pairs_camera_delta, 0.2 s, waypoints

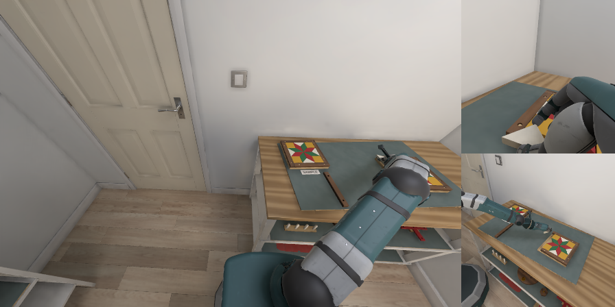R 829 26 824, 16 7 98, 97 -21 -14, 18, tips 15 23 124, 15 69 126, 6 43 71. Base. Camera 680, 0 -71 -71

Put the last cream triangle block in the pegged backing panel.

position x=+45 y=+34 z=-28 rotation rx=+0.0 ry=+3.3 rz=+1.9 grip=-14 thumb thumb_x=+0 thumb_y=+5 thumb_z=-1 index index_x=+0 index_y=-5 index_z=-1 middle middle_x=+0 middle_y=+0 middle_z=+0 | base forward=+0 left=+0 turn_left=-0.1
